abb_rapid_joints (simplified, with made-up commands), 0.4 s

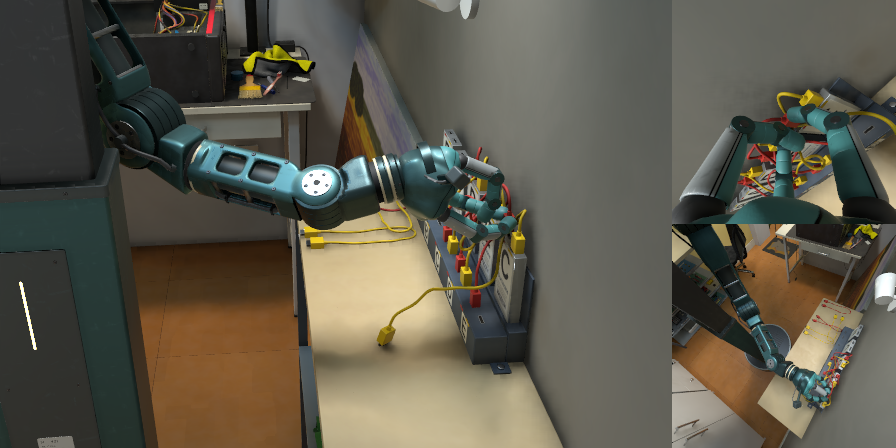R joints 120 23 63 123 -34 60, -134 -606 187, -1 -90 -43, 1 43 -90, 12, tips 0 15 119, 12 7 150, -13 7 150. Torso joints 720. Base. Camera -1049 -284 688, 87 -10 -48, -11 -99 0
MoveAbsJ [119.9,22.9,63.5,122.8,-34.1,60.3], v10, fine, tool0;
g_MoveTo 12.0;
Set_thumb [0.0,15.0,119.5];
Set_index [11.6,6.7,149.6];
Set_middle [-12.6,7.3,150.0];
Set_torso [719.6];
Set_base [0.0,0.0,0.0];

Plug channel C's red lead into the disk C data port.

MoveAbsJ [119.6,22.9,63.3,124.0,-33.8,59.1], v20, fine, tool0;
g_MoveTo 0.0;
Set_thumb [0.0,15.2,119.3];
Set_index [-8.9,-5.0,135.7];
Set_middle [7.7,-4.4,136.3];
